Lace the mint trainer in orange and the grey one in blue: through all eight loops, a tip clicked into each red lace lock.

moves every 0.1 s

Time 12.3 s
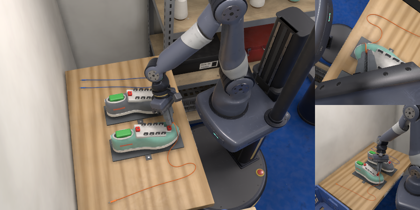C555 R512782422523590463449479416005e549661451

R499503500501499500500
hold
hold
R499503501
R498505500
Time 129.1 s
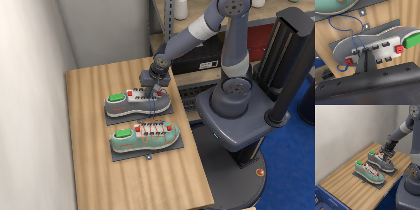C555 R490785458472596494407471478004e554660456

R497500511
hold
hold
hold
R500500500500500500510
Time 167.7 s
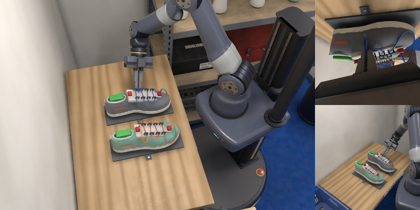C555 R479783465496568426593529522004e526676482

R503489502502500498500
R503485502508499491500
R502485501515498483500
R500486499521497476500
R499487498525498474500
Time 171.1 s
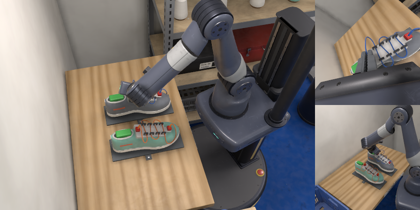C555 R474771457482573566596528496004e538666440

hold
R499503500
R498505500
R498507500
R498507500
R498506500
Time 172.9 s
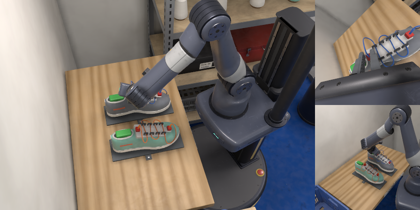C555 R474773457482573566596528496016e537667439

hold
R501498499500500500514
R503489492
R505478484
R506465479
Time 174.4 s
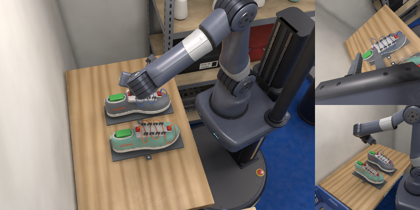C555 R478739442481573566596528496030e554661442

hold
hold
hold
hold
hold
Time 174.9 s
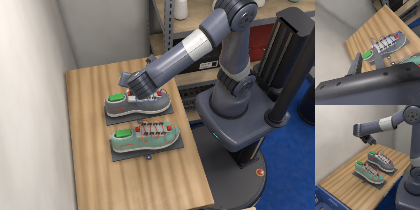C555 R478739442482572566596528496030e554661442

done
